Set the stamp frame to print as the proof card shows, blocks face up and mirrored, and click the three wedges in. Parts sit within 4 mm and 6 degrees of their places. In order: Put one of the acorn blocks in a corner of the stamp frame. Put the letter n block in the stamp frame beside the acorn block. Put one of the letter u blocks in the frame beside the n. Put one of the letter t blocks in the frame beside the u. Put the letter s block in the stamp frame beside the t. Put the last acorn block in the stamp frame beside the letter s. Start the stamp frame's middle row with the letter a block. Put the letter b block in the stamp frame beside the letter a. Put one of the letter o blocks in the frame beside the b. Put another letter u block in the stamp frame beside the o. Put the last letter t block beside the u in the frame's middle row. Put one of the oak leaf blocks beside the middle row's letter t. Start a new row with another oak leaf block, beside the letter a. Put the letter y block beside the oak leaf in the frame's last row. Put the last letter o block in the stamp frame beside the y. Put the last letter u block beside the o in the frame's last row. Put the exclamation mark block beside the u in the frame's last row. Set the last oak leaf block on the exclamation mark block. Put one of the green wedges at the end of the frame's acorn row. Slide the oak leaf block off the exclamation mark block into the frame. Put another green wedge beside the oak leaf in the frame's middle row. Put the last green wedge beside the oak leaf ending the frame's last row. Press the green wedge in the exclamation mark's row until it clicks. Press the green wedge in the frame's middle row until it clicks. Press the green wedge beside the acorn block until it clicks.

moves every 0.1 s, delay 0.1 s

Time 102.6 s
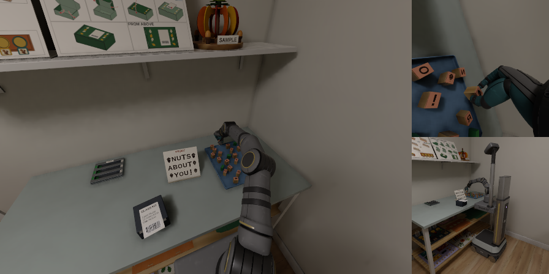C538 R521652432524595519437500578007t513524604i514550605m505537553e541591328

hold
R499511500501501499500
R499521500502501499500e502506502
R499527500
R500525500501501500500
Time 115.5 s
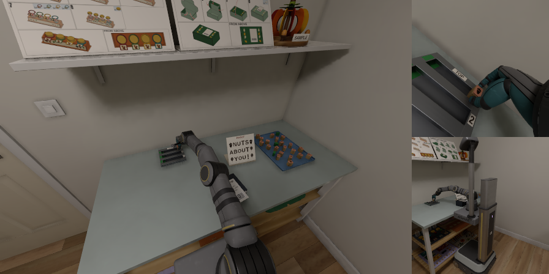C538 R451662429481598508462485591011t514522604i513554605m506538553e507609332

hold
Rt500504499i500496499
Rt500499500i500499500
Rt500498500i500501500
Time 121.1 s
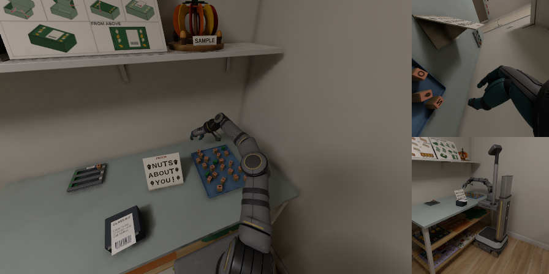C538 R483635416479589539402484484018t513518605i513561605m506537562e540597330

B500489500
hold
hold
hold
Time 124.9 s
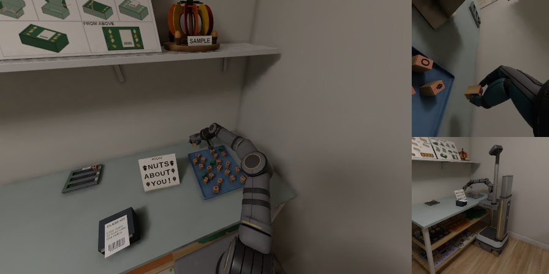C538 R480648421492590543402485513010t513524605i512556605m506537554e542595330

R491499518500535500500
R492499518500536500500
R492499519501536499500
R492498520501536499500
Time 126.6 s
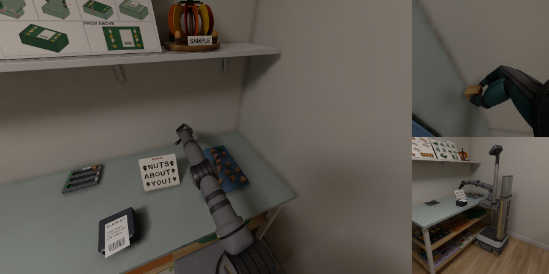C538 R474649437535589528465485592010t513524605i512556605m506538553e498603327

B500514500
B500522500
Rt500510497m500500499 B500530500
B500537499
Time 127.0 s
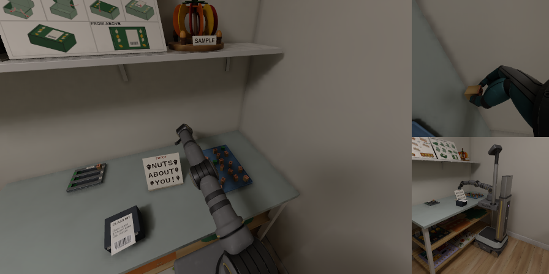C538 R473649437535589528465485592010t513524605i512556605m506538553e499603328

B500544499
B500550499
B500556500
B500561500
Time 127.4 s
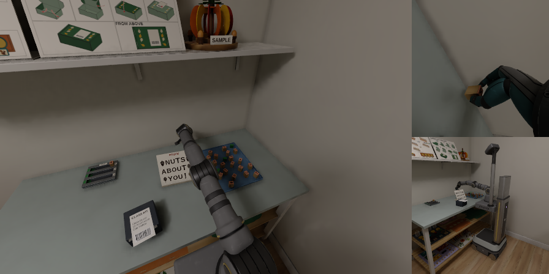C538 R473649437535589528465485592010t512524604i512556605m506538552e500603328

B500566500
B500570499
B500573499
B500575499
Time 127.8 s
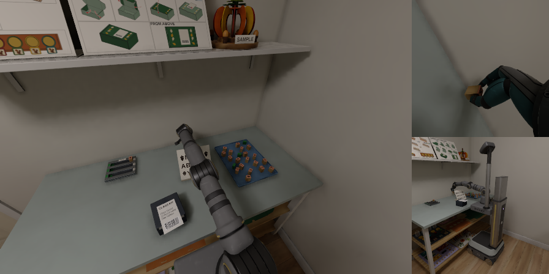C538 R473649437535589528465485592010t512524604i512556605m506538552e497603327

B501577499
B501578499
B500578499
B500577500
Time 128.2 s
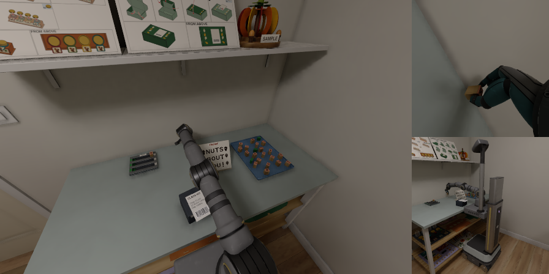C538 R473649437535589528465485592010t512524604i512556605m506538552e498603327

B500575500
B500572500
B500569499
B500565499
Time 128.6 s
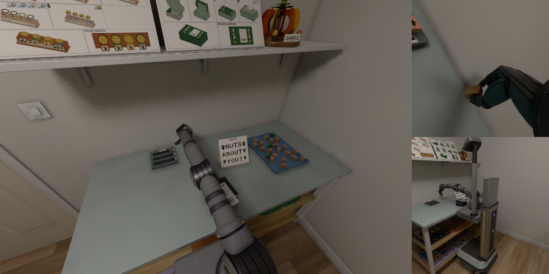C538 R474649437535589528465485592010t512524604i512556605m506538552e501603329

B500560499
B500554500
B500549500
B500543500
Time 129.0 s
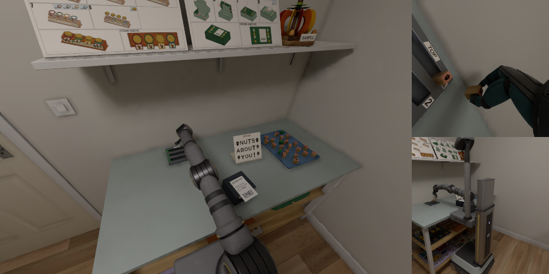C538 R474649437535589528465485592010t512524604i512556605m506538552e500603329

B500536499
B500528499
B500520500
B500512500
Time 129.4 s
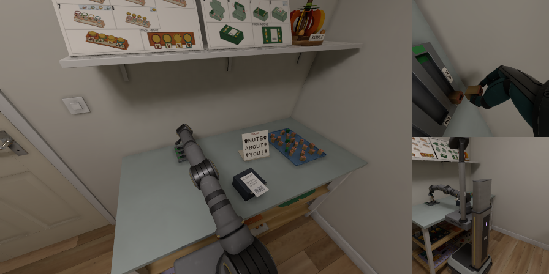C538 R474649437535589528465485592010t512524604i512556605m506538552e499603328

hold
hold
hold
hold
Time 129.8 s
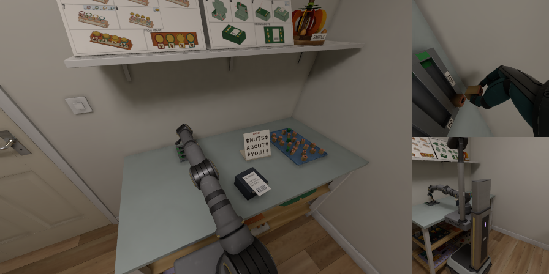C538 R474649437535589528465485592010t512524604i512556605m506538552e498603328

R500500500
R501504498498499500500
R501508497497498500500
R500508497
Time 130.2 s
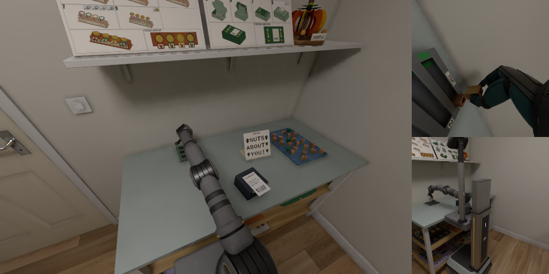C538 R473650437535590527464486592010t512524604i512556605m506538552e498604328

hold
R500501499499500500500
hold
hold
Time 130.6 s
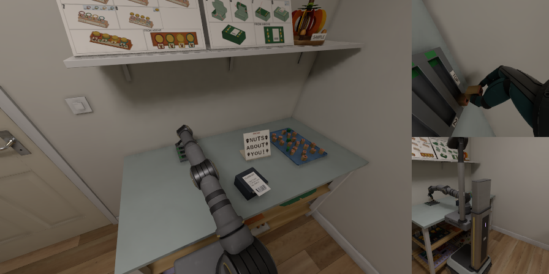C538 R473652436535590526463487592010t512524604i512556605m506538552e498604328

hold
R501508500501500500500
R502516500
R502519500
R501516500
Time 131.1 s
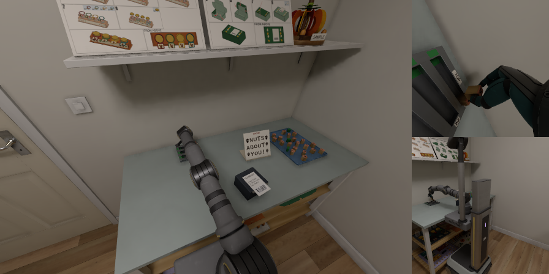C538 R473654436535590526463487592010t512524604i512556605m506538552e498604328

R500511500
R500508500
R501508500
R502509500
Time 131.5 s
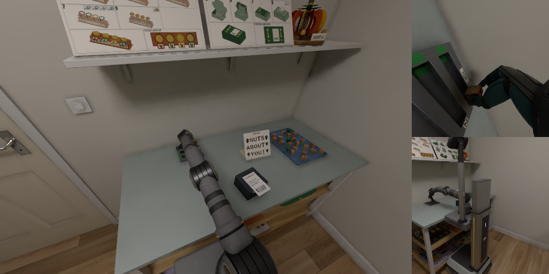C538 R474659436535590526463487592010t512524604i512556605m506538552e497606328

R503509501
R503508501
hold
hold
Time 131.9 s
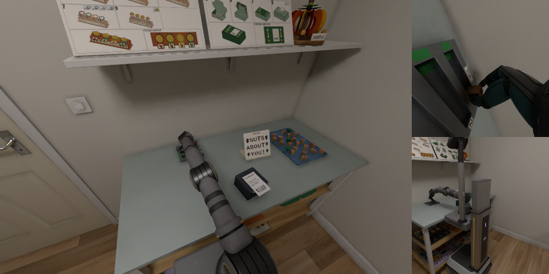C538 R474662436535590527463487592010t512524604i512556605m506538552e497607328

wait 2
Rt500507499i501492498
Rt500502500i500497500
Rt500499500i500501500
R501501500t500499500i500501500
Rt500498500i500502500
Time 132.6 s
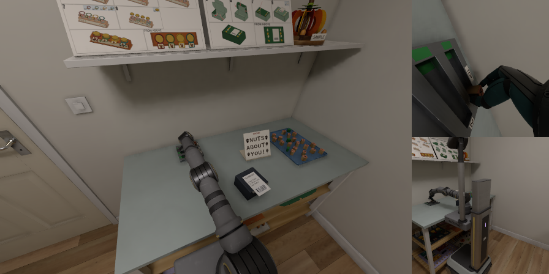C538 R474662436535590527463487592011t512524605i512557606m506538552e497608328

Rt500497500i500502500
Rt500496500
Rt500495500
Rt501495500
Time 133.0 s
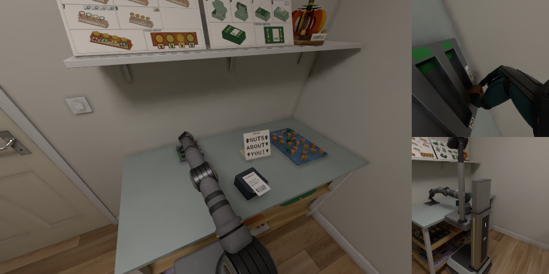C538 R474662436535590526463487592013t511523604i512560606m506538552e497608328

hold
R500498500
R500488500t501496501
R501476500t501496501i500501500
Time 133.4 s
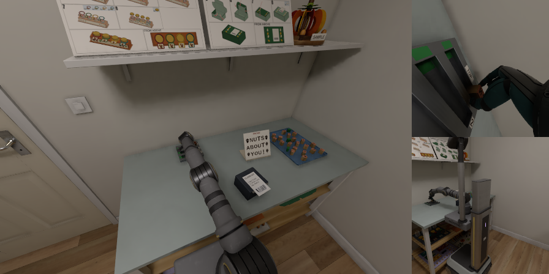C538 R474662436535590526463487592017t511520604i512560606m506538552e497608328

R503468500t501498501m500499503
R505465499t501500500m500499505
R508456499500500501500m499500506
R512444498t500501500m499500505
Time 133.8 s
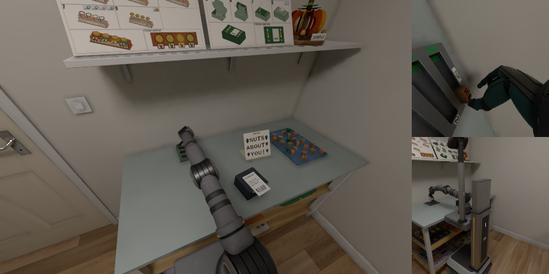C538 R475652436535590526463487592019t513517605i512561606m506537556e498602327

R522436498499500502500t500501500m500500505
R532437496499499503500m500500502
R547446495499499504500m500500502
R559457493499499505500m500500502
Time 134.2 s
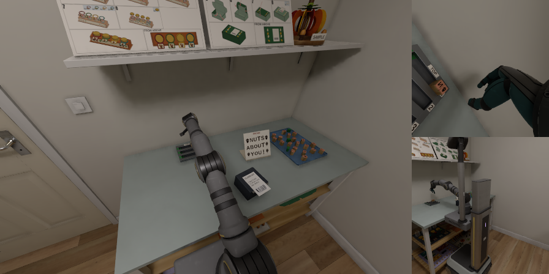C538 R483631435532591526463487592019t513518605i512561606m505537560e503591325

R569470492498499505500
R573479492498498506500
R575486492498498506500
R576489491498498506500
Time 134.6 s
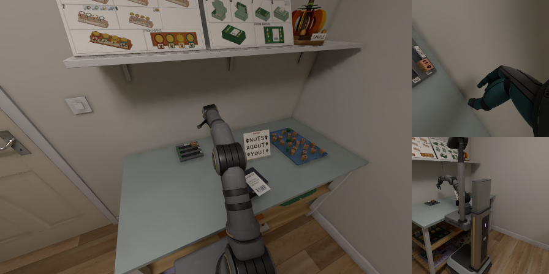C538 R506621433526593525462486591019t513518605i512561606m505536562e516577321

R577491491498498506500
R577492491498498506500
R577493492498498506500
R576494492498498506500
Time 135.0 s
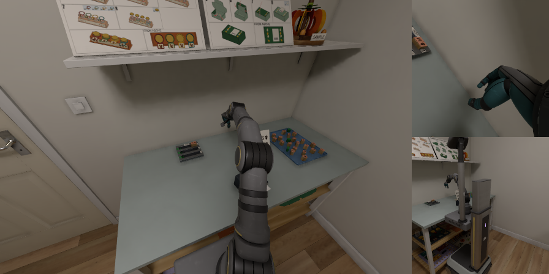C538 R532617430518595524461485591019t513518605i512561606m505536562e531573318

R571495492498498506500
R562496493498499505500
R547499495499499504500
R532503497
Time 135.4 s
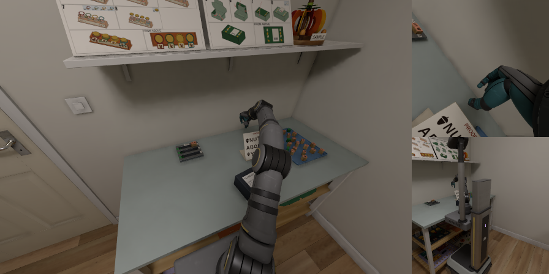C538 R554616428512597522460484590019t513518605i512561606m505536562e545577319

R518504498
hold
hold
hold
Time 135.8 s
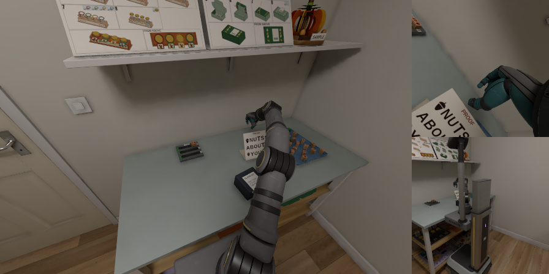C538 R562617427510597522460484590019t513518605i512561606m505536562e549581319

hold
hold
R499500500
R498500500
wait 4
B500495500
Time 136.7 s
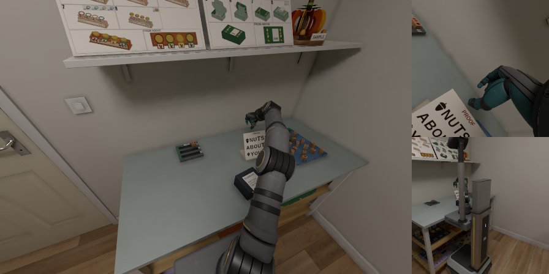C538 R562617427510597522460484590019t513518605i512561606m505536562e549580319

B500487500
B500477500
R502500501499500501500 B500467500
R501500501 B500458500
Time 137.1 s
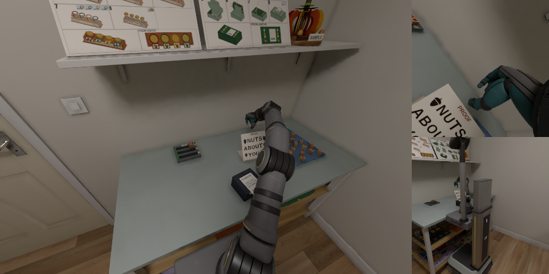C538 R562617427510597522460484590019t513518605i512561606m505536562e548580319

B500450500
B500443500
B500437500
B501432500
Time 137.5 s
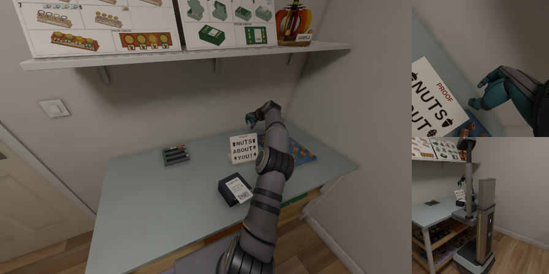C538 R562617427510597521460485590019t513518605i512561606m505536562e546581319

B501428500
B500426500
B500425500
B500426500
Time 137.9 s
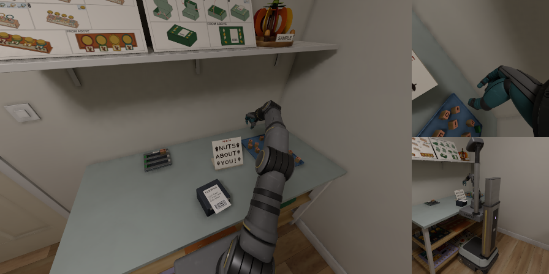C538 R562617427509597521460485590019t513518605i512561606m505536562e549581320

B501427501
B500431501
B500435500
B500441500
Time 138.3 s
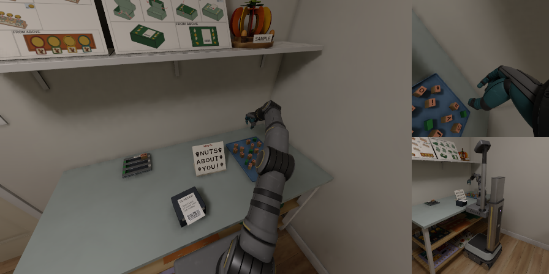C538 R562617427509597521460485590019t513518605i512561606m505536562e545581318

B500447500
B500455500
B500464500
B500473500
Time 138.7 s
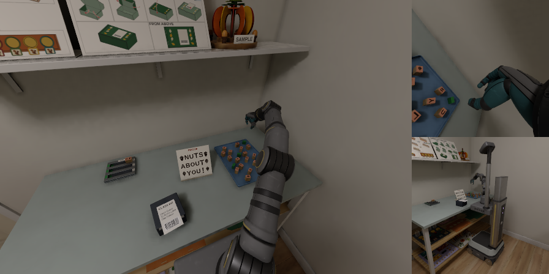C538 R562617427509597521460484590019t513518605i512561606m505536562e546581319

B500483500
hold
hold
hold
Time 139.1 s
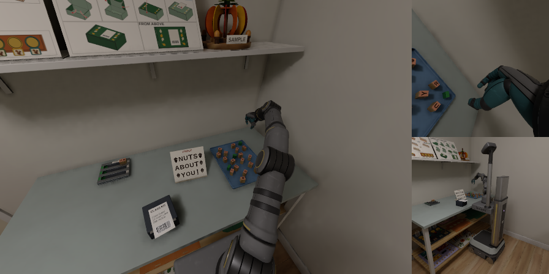C538 R562617427509597521460484590019t513518605i512561606m505536562e548581320

R500507500 B500499500
R501515500
R501528500
R500537500
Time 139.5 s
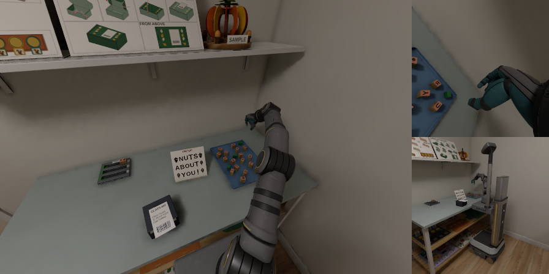C538 R562620427509597521460485590019t513518605i512561606m505536562e549581320

R500545500
R500548500
R500550500
R500550500
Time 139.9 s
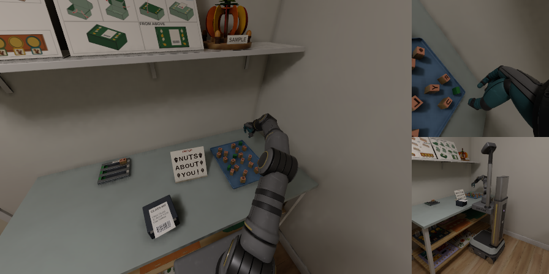C538 R562635427509597521460485590019t513518605i512561606m505536562e551582319

R501546501
R500541500
R500531500
R500522500
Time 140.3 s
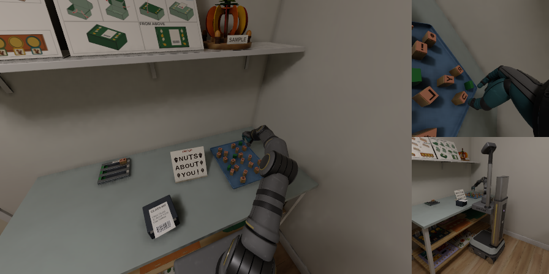C538 R562651427509597521460485590019t513518605i512561606m505536562e554587321

R501511500
R500504500
hold
hold
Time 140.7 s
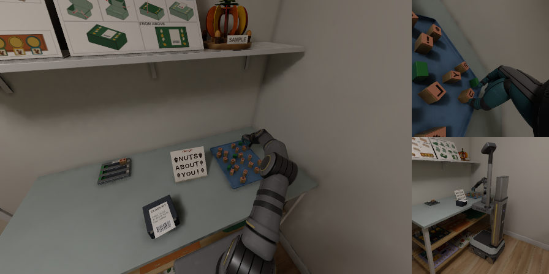C538 R562656427510597521460485590019t513518605i512561606m505536562e555590322

R500509502
R500517504
R500521504
R500517503t500503500i501495500
R500510501501500499500t500505500i501493500
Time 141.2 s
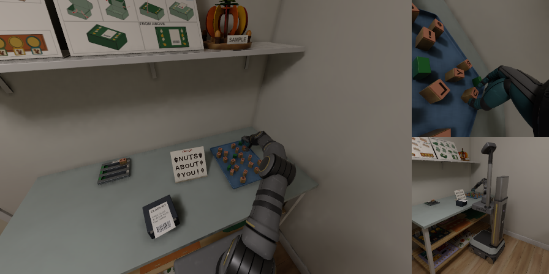C538 R562660428509597521460485590019t513518605i512561606m505536562e555593323

Rt500505500i500493500
Rt500505500
Rt500502499i500496499
Rt500506498i501492497m500500498
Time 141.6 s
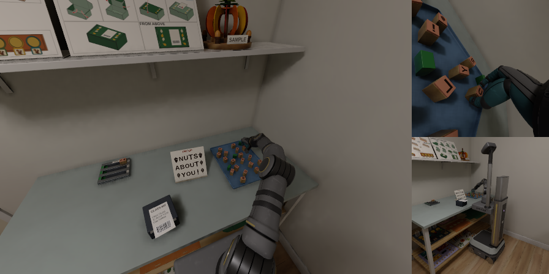C538 R563663428510597521460484590012t513522605i512556606m505536562e555594324

R500498501t501509497i502489496m500500497
R500493501i502491497
R500485500t501511498m500500497
R500474500i501492498m500500497
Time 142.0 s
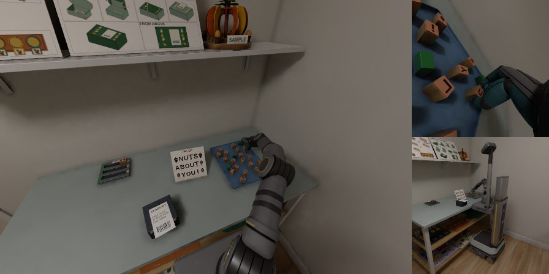C538 R563662428510597521460484590011t513522604i513554605m505537560e555594324

R498466500
R491467501
R481473501t500509498i501491498m500500497
R463480502
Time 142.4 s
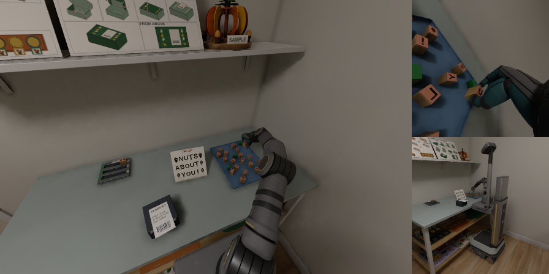C538 R562654428510597522460484590011t513522604i513554605m506537557e553589322

R447482504
R434484505499501500500m500500498
R428487506
R425489506
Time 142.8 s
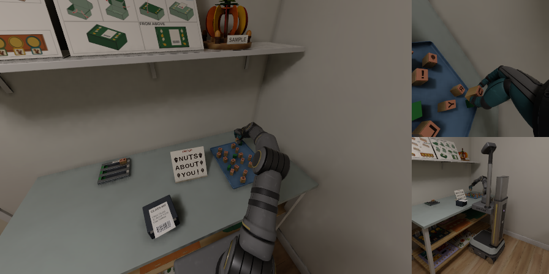C538 R546646429510597521460484590011t512523604i513555605m506537554e545582322

R424490506500501500500m500501499
R424490506500501500500
R424491505
R424495505500501500500
